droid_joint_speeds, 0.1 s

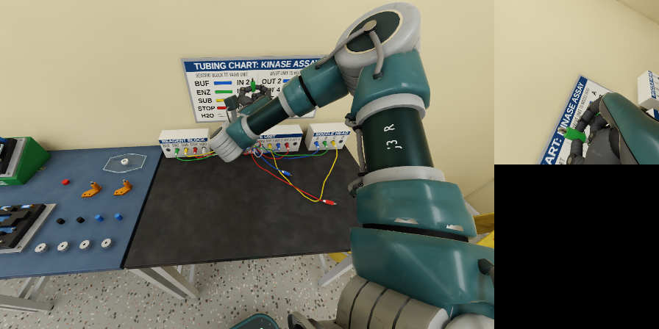R joints 121 31 -143 110 -157 112 48, 627 -274 363, 95 -22 22, -22 -98 -2, 0, tips 16 36 105, 18 57 108, 7 45 63, -10 43 56, -22 42 51. Torso joints 725. Base. Head -24 46. Camera 129 -37 597, 63 -28 -72, -40 -91 0

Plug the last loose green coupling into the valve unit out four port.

[0.02, 0.00, 0.00, 0.02, 0.01, 0.01, -0.01, 1.00, 0.000, 0.000, 0.000, 0.000, 0.000, 0.000, 0.000, 0.000, 0.000, 0.000, 0.000, 0.000, 0.000, 0.000, 0.000, 0.000, 0.000, 0.000, 0.00, 0.00, 0.00]
